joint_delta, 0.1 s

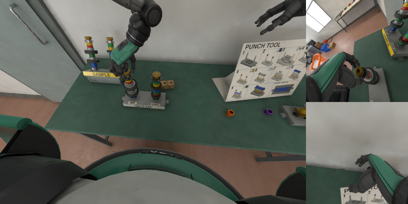R joints 111 57 -105 59 119 -52 15, 658 -382 317, 9 50 -86, 98 -17 0, 70, tips 15 4 124, 24 89 125, 6 89 125, -10 40 66, -21 40 59. L joints 132 19 -135 100 121 -97 173, 416 171 223, 0 1 -100, 43 -90 -1, 37, tips 15 -21 125, 24 -73 126, 6 -73 126, -10 -40 66, -22 -39 59. Torso joints 303. Base. Head 8 55. Camera 99 9 524, 52 8 -85, 14 -99 -1

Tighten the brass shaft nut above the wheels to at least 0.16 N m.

Rt500500500i500500500m500500500r500500500l500500499 L499501501500500500501500t501500500i500500500m500500500r500500500l501500499 B500500500
